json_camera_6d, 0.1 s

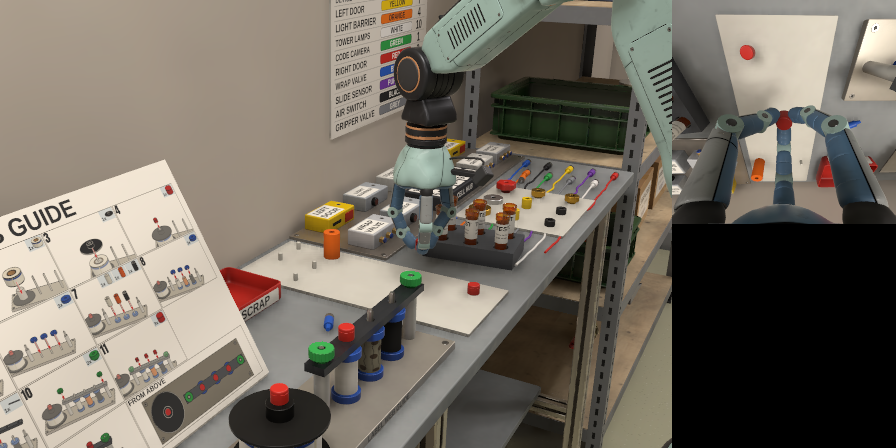R 128 26 1198, 0 94 34, -87 16 -46, 12, tips 0 -14 146, 12 7 147, -12 7 146. Base. Camera 543, 0 -94 -35
{"arm": {"position": [0.128, 0.026, 1.198], "rotation": [0.491, 0.294, -0.820, -0.871, 0.162, -0.463], "gripper": 0.012, "thumb": [0.000, -0.014, 0.146], "index": [0.012, 0.007, 0.147], "middle": [-0.012, 0.007, 0.146]}, "base": [0.000, 0.000, 0.000]}

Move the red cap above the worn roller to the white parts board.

{"arm": {"position": [0.136, 0.056, 1.233], "rotation": [0.491, 0.302, -0.817, -0.871, 0.168, -0.461], "gripper": 0.000, "thumb": [0.000, 0.003, 0.136], "index": [-0.010, -0.006, 0.132], "middle": [0.008, -0.005, 0.133]}, "base": [0.000, 0.000, 0.000]}
